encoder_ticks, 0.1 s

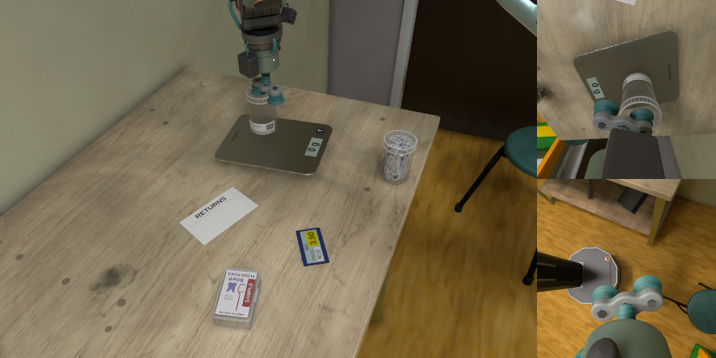R joints 142 27 58 103 35 -53 86, 474 -60 1170, -11 47 -88, 98 22 0, 40. L joints 125 29 -48 61 -45 -53 121, 517 664 992, 1 0 -100, 74 67 1, 0. Torso joints 656. Camera -170 620 1413, 73 6 -68, 2 -100 -7
3664,2360,2706,3224,2446,1448,3031,40,3470,2381,1500,2743,1533,1448,3428,0,656

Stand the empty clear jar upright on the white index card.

3665,2360,2706,3225,2446,1449,3032,40,3473,2394,1508,2731,1532,1418,3434,0,656
